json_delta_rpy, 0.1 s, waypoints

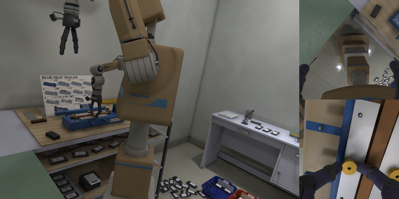R 320 -372 92, 0 0 -100, 81 -58 0, 18, tips 0 -17 146, 0 17 146. L 341 58 524, 0 0 -100, 0 -100 0, 126, tips 0 75 146, 0 -74 147. Base. Camera -15 945 600, -1 -97 -25, -99 -3 15

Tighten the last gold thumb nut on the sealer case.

{"right": {"position": {"x": -0.2, "y": 0.5, "z": 1.5}, "rotation": {"roll": 0.1, "pitch": 0.0, "yaw": 18.3}, "grip": 0.15, "thumb": {"thumb_x": 0.0, "thumb_y": -2.0, "thumb_z": 0.0}, "index": {"index_x": 0.0, "index_y": 2.1, "index_z": 0.0}}, "left": {"position": {"x": 0.1, "y": 0.2, "z": 0.0}, "rotation": {"roll": -0.1, "pitch": -0.1, "yaw": 0.0}}}
